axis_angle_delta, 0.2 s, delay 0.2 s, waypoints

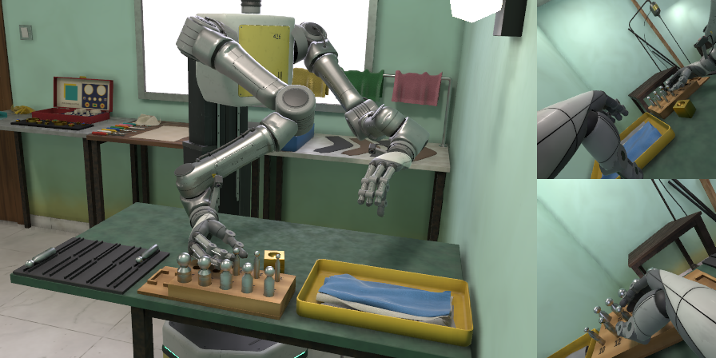R 602 -520 853, 95 17 -27, 17 -99 0, 26, tips 15 30 134, 26 72 136, 7 72 135, -11 43 71. L 716 -213 928, 13 -48 -87, -24 84 -49, 93, tips 10 4 133, 25 -106 136, 6 -106 136, -11 -107 132. Base. Camera 1356 -1152 1303, -69 66 -28, 69 73 2

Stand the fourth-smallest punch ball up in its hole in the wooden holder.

right position: -3.5 -0.8 2.0; gripper: 2.7; thumb: 0.0 0.0 0.0; index: 0.0 0.1 0.0; middle: 0.0 0.0 0.0; ring: 0.0 0.0 0.1
left gripper: 9.4; thumb: -0.1 0.0 0.1; middle: 0.0 0.0 0.0; ring: 0.0 0.0 0.0
base: 0.0 0.0 0.0
